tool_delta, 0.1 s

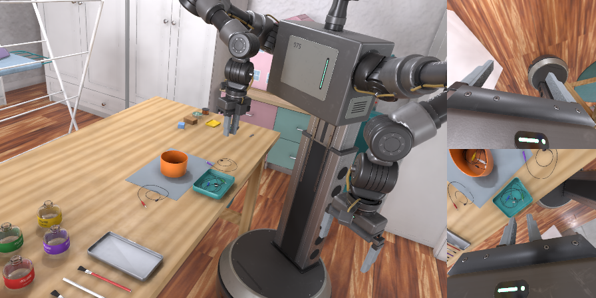R 86 482 1054, 0 100 0, 77 0 64, 22. L 352 533 595, 0 100 0, -56 0 83, 110. Base. Camera 693, 6 46 88, 99 -13 0

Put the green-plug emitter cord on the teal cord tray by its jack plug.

done
